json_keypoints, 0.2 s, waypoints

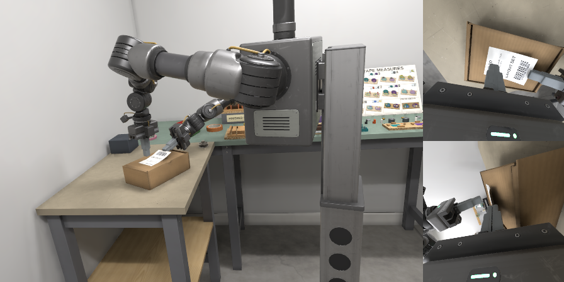R 562 -71 976, 23 92 -31, -7 -30 -95, 0. L 588 28 997, 6 -2 -100, -25 -97 0, 0. Base. Camera -116 934 1365, 40 -87 -30, -92 -39 -10
{"right": {"points": [534.3, -181.2, 1012.9, 563.1, -67.6, 985.4, 561.6, -73.6, 966.4]}, "left": {"points": [580.7, 29.9, 1116.5, 585.0, 18.0, 996.7, 590.1, 37.3, 996.6]}, "base": [0.0, 0.0, 0.000]}

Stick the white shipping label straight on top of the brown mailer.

{"right": {"points": [534.5, -181.4, 1012.9, 563.2, -67.7, 985.4, 561.7, -73.7, 966.3]}, "left": {"points": [582.0, 28.9, 1080.0, 585.6, 17.6, 960.1, 590.7, 37.3, 960.2]}}
